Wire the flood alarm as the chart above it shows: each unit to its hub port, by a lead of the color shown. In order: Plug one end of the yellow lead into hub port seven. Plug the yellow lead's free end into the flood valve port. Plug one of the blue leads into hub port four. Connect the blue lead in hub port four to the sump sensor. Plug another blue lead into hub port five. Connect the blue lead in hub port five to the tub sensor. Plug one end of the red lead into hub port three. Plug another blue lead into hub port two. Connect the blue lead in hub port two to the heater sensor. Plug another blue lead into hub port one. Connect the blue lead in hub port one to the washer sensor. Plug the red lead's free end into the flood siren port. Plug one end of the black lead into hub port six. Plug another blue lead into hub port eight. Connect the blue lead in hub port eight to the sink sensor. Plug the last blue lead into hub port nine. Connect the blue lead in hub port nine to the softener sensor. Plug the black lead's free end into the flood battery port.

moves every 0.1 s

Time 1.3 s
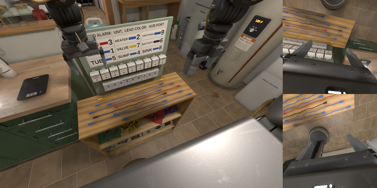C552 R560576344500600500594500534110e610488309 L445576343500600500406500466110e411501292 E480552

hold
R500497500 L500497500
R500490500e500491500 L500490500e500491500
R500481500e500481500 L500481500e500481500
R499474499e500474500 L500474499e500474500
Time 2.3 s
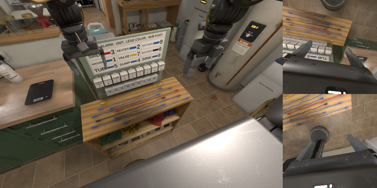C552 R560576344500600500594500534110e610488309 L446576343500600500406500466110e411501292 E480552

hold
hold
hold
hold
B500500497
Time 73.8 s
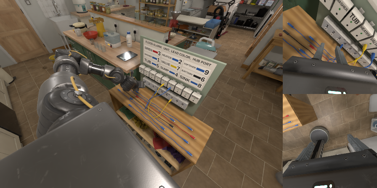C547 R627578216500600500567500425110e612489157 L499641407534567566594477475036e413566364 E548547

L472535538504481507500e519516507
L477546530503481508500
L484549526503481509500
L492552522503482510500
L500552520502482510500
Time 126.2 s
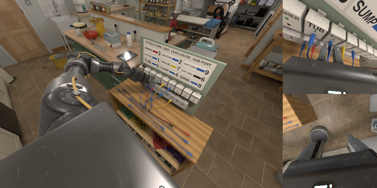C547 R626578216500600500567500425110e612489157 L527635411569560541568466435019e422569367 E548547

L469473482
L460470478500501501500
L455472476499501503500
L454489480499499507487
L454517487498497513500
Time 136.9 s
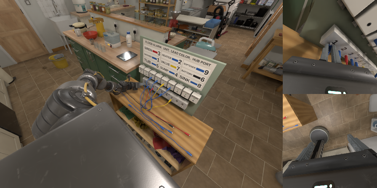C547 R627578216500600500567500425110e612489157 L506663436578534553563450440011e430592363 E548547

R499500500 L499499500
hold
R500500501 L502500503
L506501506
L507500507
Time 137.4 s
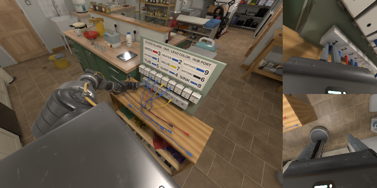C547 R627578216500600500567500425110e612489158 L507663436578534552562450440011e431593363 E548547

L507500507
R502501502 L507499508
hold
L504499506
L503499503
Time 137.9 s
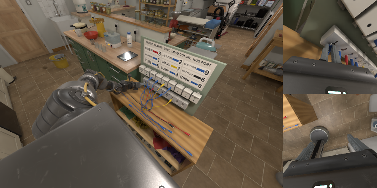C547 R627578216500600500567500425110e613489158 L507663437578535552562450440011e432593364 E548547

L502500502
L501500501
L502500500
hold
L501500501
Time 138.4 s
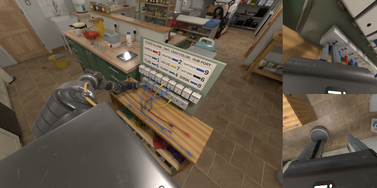C547 R627578216500600500567500425110e612489157 L506663436578534553563450440011e431593363 E548547

hold
hold
R500500501 L501500501500500500510
L501500501500500500505
hold
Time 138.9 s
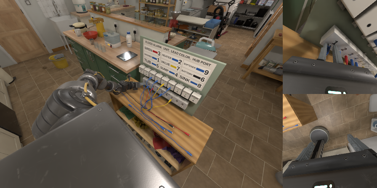C547 R626578216500600500567500425110e612489157 L506663436578534553562450440021e431593363 E548547

hold
hold
L500499499
L500500498497502502500
L499500497493506507500
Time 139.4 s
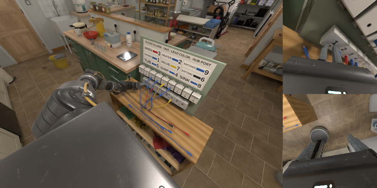C547 R626578216500600500567500425110e612489157 L507663436578536551562450440016e431592363 E548547

L498500497489509511500
R500500499 L498500496487511513500
L499500495489509511500
L499499498494505506500
L499500499
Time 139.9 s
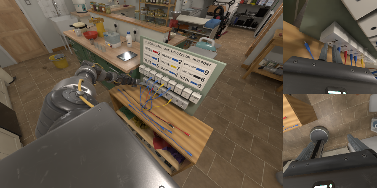C547 R626578216500600500567500425110e612489157 L506663434576555534562450440016e431582367 E548547

L500500500499500500500
L500500500499500500484
L500500500500500500500
hold
hold
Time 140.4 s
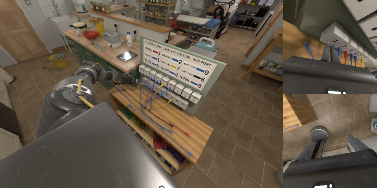C547 R626578216500600500567500425110e612489157 L506664434576556533562450440000e431582367 E548547

hold
hold
L501499501
L504499504
L506499506
L506500507
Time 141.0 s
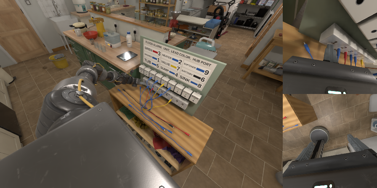C547 R626578216500600500567500425110e612489157 L507663436576555533562450440000e433583368 E548547

L504500505
L503499504
R501500501 L501499503
L499500500
L497500498
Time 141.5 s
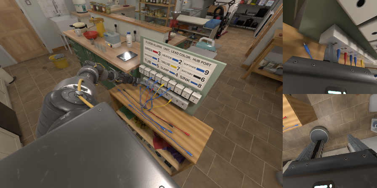C547 R627578216500600500567500425110e612489157 L508663436576556533562450440000e433583368 E548547

L496500496
L496499496
hold
L498500499
R500500501
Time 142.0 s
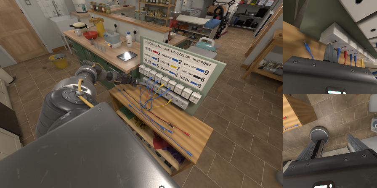C547 R627578216500600500567500425110e612489157 L506663435576556533562450440000e432582367 E548547

hold
L499500500500499500510
L494502500501495501507
L490506499502490502500
L485510499503486504500e490495498
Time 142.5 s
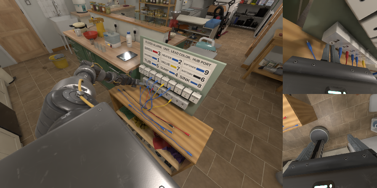C547 R626578216500600500567500425110e612489157 L504664435573556538567452443004e429582367 E548547

R500500499 L481512499504484506500
L481512501506485509500
L485514502507487511500
L491515507507489514500
L498516511507491516500
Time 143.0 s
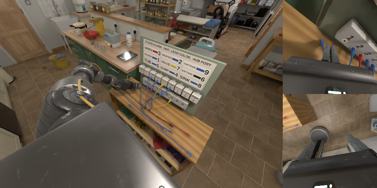C547 R627578216500600500567500425110e612489157 L496671436552561559585469457004e428581367 E548547

L503516514508493516500
L503516513507494516500
L503515512506494516500
L502512511505494514524
L502507506504497509500
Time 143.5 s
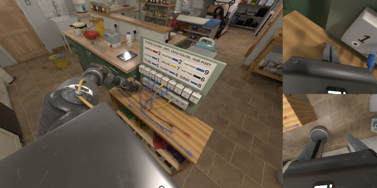C547 R627578216500600500567500425110e612489157 L497678442529564571594497465004e440587368 E548547

hold
L500500500
hold
L500500500
hold
hold
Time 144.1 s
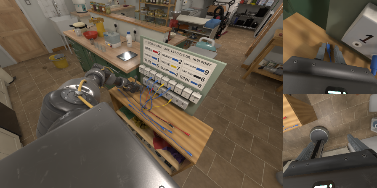C547 R627578216500600500567500425110e612489157 L498679443526564572594500466028e442588368 E548547

L500502501500499500496
L499504502
L499508503
L499509503
L500509502
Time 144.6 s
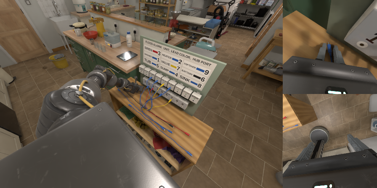C547 R627578216500600500567500425110e612489157 L497682444526564572594500467024e444590367 E548547

L500507500
L500504500
hold
L500501501
hold
L500501501500500500476
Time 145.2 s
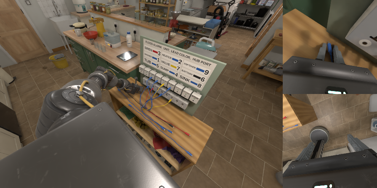C547 R627578216500600500567500425110e612489157 L497683444526564572594500466024e445591367 E548547

hold
hold
hold
hold
hold
L499500500
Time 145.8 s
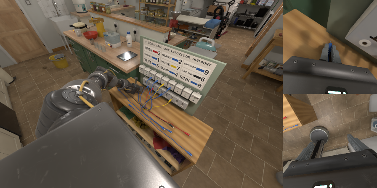C547 R627578216500600500567500425110e612489157 L498683444526564573594500466011e445591367 E548547

L498493498499501499500
L496484493499502498500
L492473484497505494500
L487468474495509490500
L482467467494512486500
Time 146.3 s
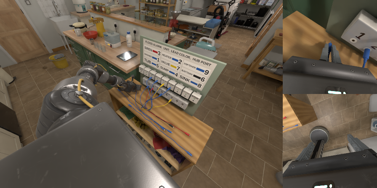C547 R627578216500600500567500425110e612489157 L494673436537564567591490459011e433583367 E548547

L480471463493514485500
L483473463492514486500
L488474468492513486500
L502481479492512487500
L516491491492512488500
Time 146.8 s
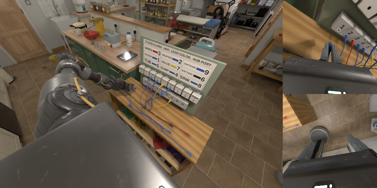C547 R627578216500600500567500425110e612489157 L489661422564560548575465445011e414571363 E548547

L528501508491512489500
L533508520491511490500
L529507524494507493500
L521504518497503497500
R500500500 L509500510
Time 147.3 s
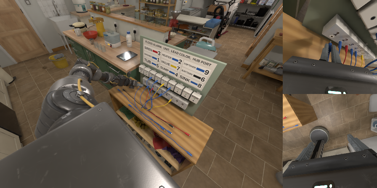C547 R626578216500600500567500425110e612489156 L501664430576556533563450440011e425580365 E548547

hold
R499499498 L500499500
Le503498502
R500500500
L500500500
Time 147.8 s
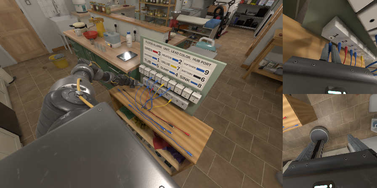C547 R627578216500600500567500425110e612489157 L502663431576556533563450440011e427580367 E548547

hold
L500500500
L502500502
L504500505
L506500507
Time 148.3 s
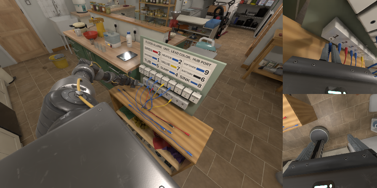C547 R627578216500600500567500425110e612489157 L503664432576556533563450440011e428580367 E548547

L508500508
L509500508
L508499508
L508500509
L509500510
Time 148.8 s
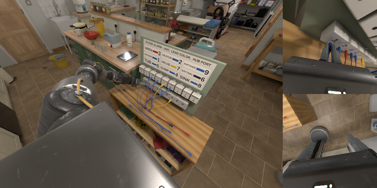C547 R627578216500600500567500425110e613489158 L506664435576557532563450440011e433582369 E548547

L509500511
L508500511501499499500
hold
L504499507
L502499505
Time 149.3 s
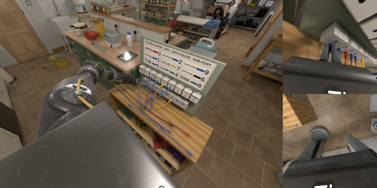C547 R627578216500600500567500425110e613489158 L507664436576557532562450440011e434582369 E548547

L500500503
L499500501
L499500500
hold
R500500501 L498500500
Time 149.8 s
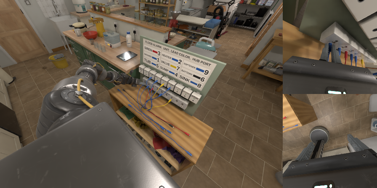C547 R627578216500600500567500425110e612489157 L506664435576556533563450440011e432582368 E548547

hold
hold
L498499500500500500510
L498499500500500500508
hold
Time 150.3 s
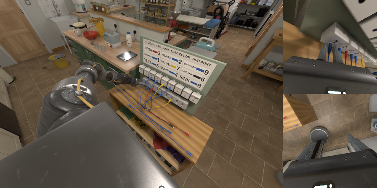C547 R627578216500600500567500425110e612489157 L505664435576556533562450440019e432582368 E548547

hold
L500500499
R500500499 L495495496
L486489493
L473479488
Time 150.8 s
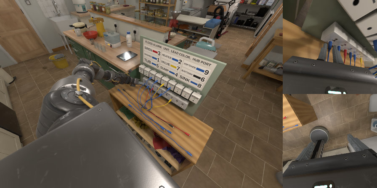C547 R626578216500600500567500425110e612489157 L502661433576556533563450440019e428580367 E548547

L462472483
L455467480
L456466478500501500488
L466465471502504502500
L481465462503508503500
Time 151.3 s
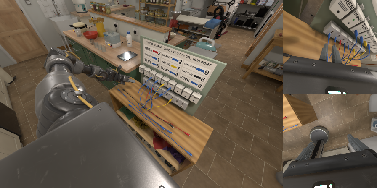C547 R626578216500600500567500425110e612489157 L483645422576556532562452438006e408563360 E548547

L503470454506513505500
L521478451507516506500
R501500500 L533486448508518506500
L536491449508518506500
L536496448508518505500
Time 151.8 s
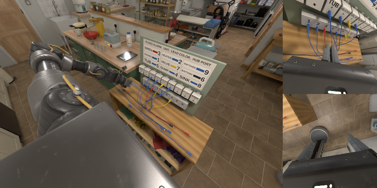C547 R627578216500600500567500425110e612489157 L494636397577561520547467418004e399555355 E548547

L536498448508518504500
L536501447508517503500
L536502447508517503500
L536505447507518502500
L536506448507518502500
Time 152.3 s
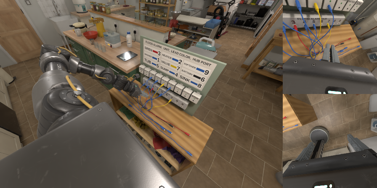C547 R627578216500600500567500425110e612489157 L512637372578563505521481404004e404559359 E548547

L534509449507517502500e525516515
L535510448507517501500e530518516
L534515450506517500500e534521516
L533520451505517500500
L532527453505518500500
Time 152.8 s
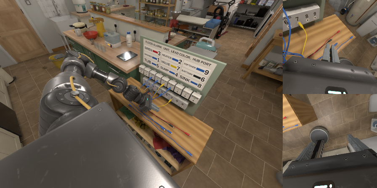C547 R627578216500600500567500425110e612489157 L529645347576564490493492401004e419569366 E548547

L530532457504518500500
L527540465504518499500
L526546473503518499500
L523551485503517499500e542530500
L520550494502516499520e540525499
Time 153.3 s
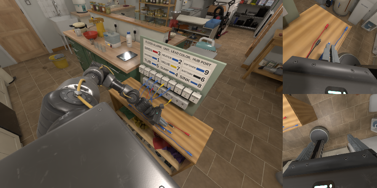C547 R627578216500600500567500425110e612489157 L542666333571564471463499407004e440585369 E548547

L514542500502512499500
L509530501501509500500
L504516501
hold
hold
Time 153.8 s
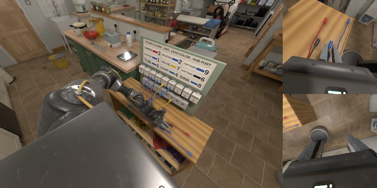C547 R627578216500600500567500425110e612489157 L545677333568564464453500412021e450592368 E548547

hold
hold
L501500501
hold
hold
hold
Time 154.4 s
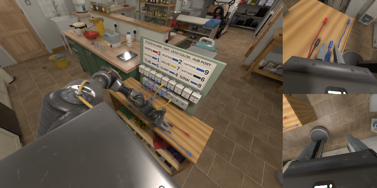C547 R627578216500600500567500425110e612489157 L545677333568564464453500412024e450592368 E548547

L505505496500500500497
L511511493
L513514491
L510513493
L506510496
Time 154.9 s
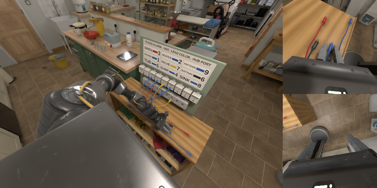C547 R626578216500600500567500425110e612489157 L550682330568564464453500412021e455596366 E548547

L503507497
hold
L501502499
hold
L501501499500500500479
hold
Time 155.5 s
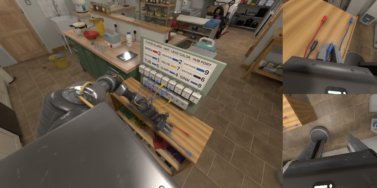C547 R627578216500600500567500425110e612489157 L551683330568564464453500411021e457597365 E548547

hold
hold
hold
hold
L498496500
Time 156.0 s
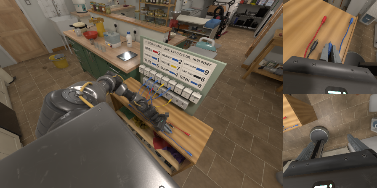C547 R627578216500600500567500425110e612489157 L551683330568564464454500411011e456597365 E548547

L495488502500499500500
L490477506500494500500
L481468511500487500500
L475462515500482500500
L472459518500480499500
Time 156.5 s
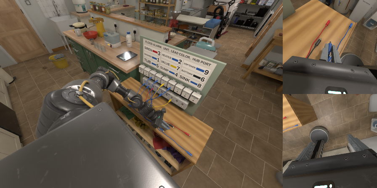C547 R626578216500600500567500425110e612489157 L544672334572565475467500406011e444591367 E548547

L475458522500479499500
L477456527500479500500
L480455532500479500500
L481454534500479500500
L480454536500479500500
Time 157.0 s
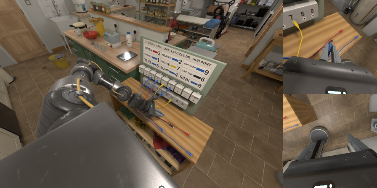C547 R627578216500600500567500425110e612489157 L533650347576564502502500400011e425577367 E548547

L478454538500478500500
L475459540500479500500
L472465543500480500500
L467473547500482500500
L464481549500483500500
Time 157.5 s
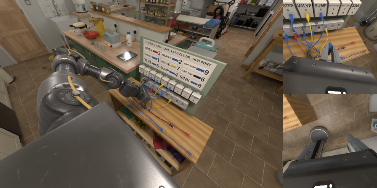C547 R627578216500600500567500425110e612489157 L519631368571565528537500407011e411563363 E548547

L463486550501485500500
L462490550501486500500
L462493551500487500500
L463495552500488500500
L463497553500488500500
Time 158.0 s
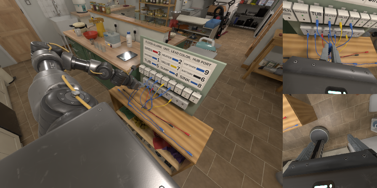C547 R627578216500600500567500425110e612489157 L501626393563564544557500418011e400554356 E548547

L464499553500489500500
L475503552500490500500
L496508552501491500500
L516517548501493501500
L528525542500494501500e539524527
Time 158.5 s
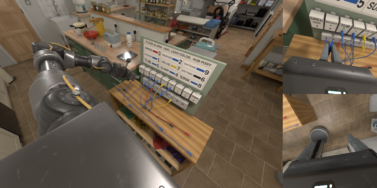C547 R627577216500600500567500425110e612489157 L494629418555564553569500428011e404556359 E548547

L529525532
L525514524501498500500
L515506513
L508500505
L502500501
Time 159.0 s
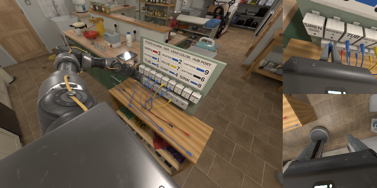C547 R627578216500600500567500425110e612489157 L503636429553564555572500431011e415563365 E548547

hold
hold
hold
hold
hold
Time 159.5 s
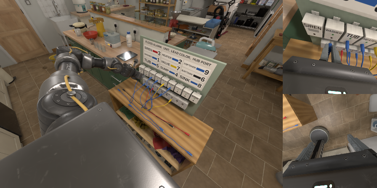C547 R627578216500600500567500425110e612489157 L504636429553564555572500431011e416563365 E548547

L502499501
L504499503
L507499506
L507500508
L508500509
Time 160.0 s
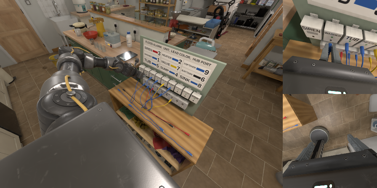C547 R627578216500600500567500425110e612489157 L506636431553564555572500431011e418563367 E548547

L508499508
L508499508
L509499509
L509499510
L509499510
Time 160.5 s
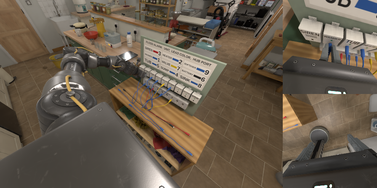C547 R627577216500600500567500425110e613489158 L509636434553565554572500430011e422565369 E548547

L508499509
L506498507
L504498505
L502498503
L500499501
